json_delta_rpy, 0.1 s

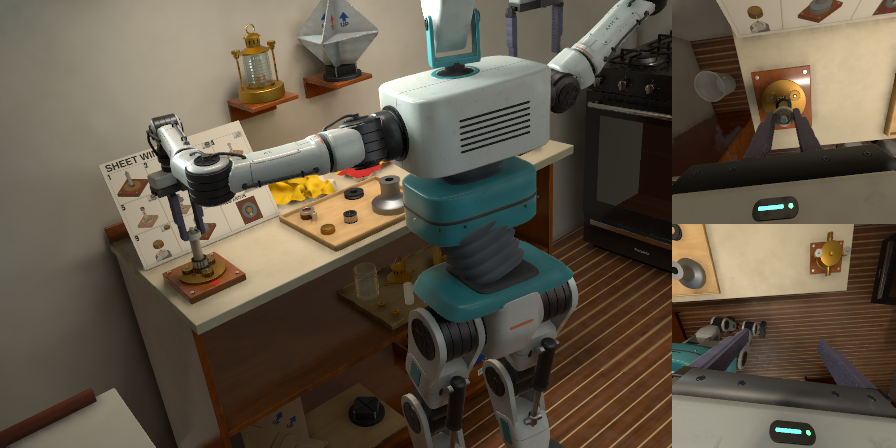R 311 -402 1218, 0 0 -100, 0 -100 0, 128. L 361 572 985, 0 0 -100, 24 -97 0, 34. Base. Camera -1112 752 1648, 84 -31 -44, -40 -90 -13

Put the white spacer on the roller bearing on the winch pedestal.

{"left": {"position": {"x": 0.0, "y": 0.0, "z": -10.7}, "grip": 0.19}}
